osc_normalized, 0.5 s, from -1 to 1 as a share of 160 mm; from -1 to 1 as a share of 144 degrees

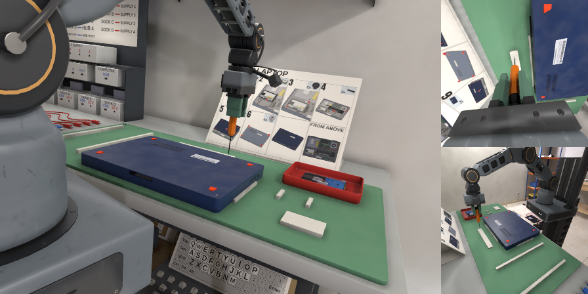R 635 120 141, 0 0 -100, -99 -17 0, 18. Base. Camera -10 -317 257, 78 57 -27, 61 -78 12

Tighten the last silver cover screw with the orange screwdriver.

[0.001, 0.004, -0.021, 0.000, 0.000, 0.000, 0.80, 0.000, 0.000, 0.000]
